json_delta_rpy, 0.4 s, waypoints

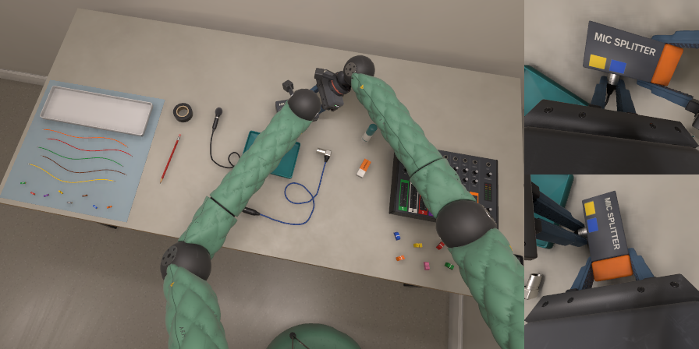R 992 80 801, -11 61 -79, 98 18 0, 57. L 934 127 806, 25 4 -97, 19 -98 1, 18. Camera 423 225 1843, 31 0 -95, 0 -100 0

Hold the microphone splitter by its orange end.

{"right": {"position": {"x": -2.9, "y": -0.7, "z": -0.7}, "rotation": {"roll": -0.1, "pitch": 0.2, "yaw": 1.2}, "grip": 0.42}, "left": {"position": {"x": 14.2, "y": 4.6, "z": 5.3}, "rotation": {"roll": 0.4, "pitch": -1.4, "yaw": -0.8}, "grip": 0.00}}
